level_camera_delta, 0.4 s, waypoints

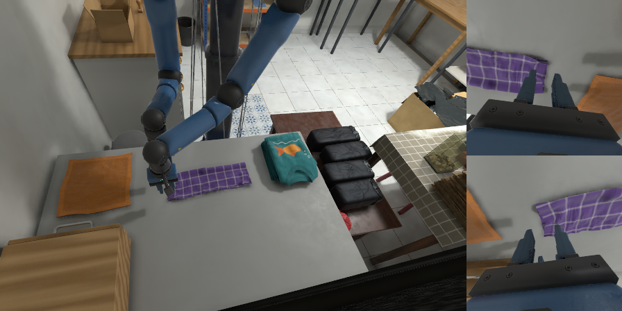R -195 800 499, 7 97 -25, 95 1 30, 39. L -171 799 411, 2 100 0, -96 1 -27, 31. Base. Camera 900, 8 81 59, 99 -10 0

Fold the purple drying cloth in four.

R499544501 L501545501 B500500500
